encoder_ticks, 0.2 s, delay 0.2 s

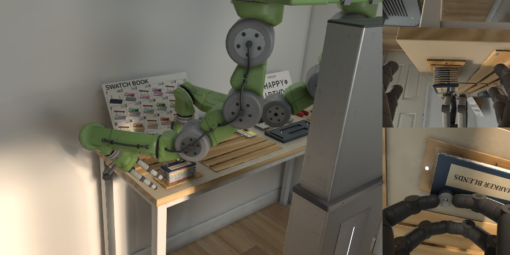R joints -43 15 23 62 138 119 75, 452 140 51, 7 2 -100, -30 95 0, 14, tips 19 -15 131, 18 15 130, -18 5 129, -18 -5 129. L joints 42 1 34 56 144 163 -104, 409 311 59, 2 -71 -70, 100 3 0, 126, tips 18 72 147, 18 -72 147, -18 -71 147, -18 71 147. Torso joints 773. Base. Camera -591 863 711, 74 -55 -39, -58 -82 4
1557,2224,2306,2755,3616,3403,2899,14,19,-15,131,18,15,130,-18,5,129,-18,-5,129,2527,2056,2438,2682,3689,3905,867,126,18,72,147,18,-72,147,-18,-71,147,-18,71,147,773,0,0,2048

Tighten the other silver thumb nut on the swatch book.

1557,2231,2292,2763,3597,3418,3072,0,19,0,121,18,-9,115,-18,-15,114,-18,15,114,2527,2056,2439,2681,3689,3905,866,126,18,72,147,18,-72,147,-18,-71,147,-18,71,147,773,0,0,2048
